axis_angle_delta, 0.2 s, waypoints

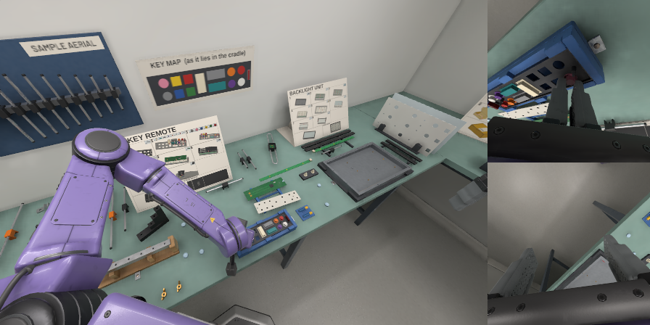R 461 -450 1165, 0 0 -100, 0 100 0, 94. L 382 88 897, 43 -4 -90, 9 100 0, 12. Base. Head 14 46. Camera 128 20 1522, 68 17 -72, 25 -97 0

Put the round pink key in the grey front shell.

right position: 0.0 0.0 0.0
left position: 0.0 0.0 0.0; gripper: 2.6
base: 0.0 0.0 0.0
